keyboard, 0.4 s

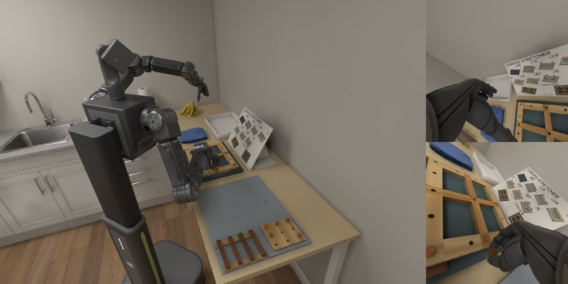R -66 767 1092, 0 100 0, 56 0 83, 10, tips 13 27 104, 20 50 105, 5 51 105, -9 36 48, -18 35 43. L -94 405 1298, 0 100 0, -50 0 -86, 81, tips 13 10 103, 18 -89 104, 3 -90 105, -11 -90 102, -24 -88 86. Base. Camera 1682, -4 48 88, 100 8 0

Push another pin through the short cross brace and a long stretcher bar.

R> a63 w74 q14 x3 thumb 0 -1 0 index 0 2 0 ring 0 -1 3 little 0 -1 2
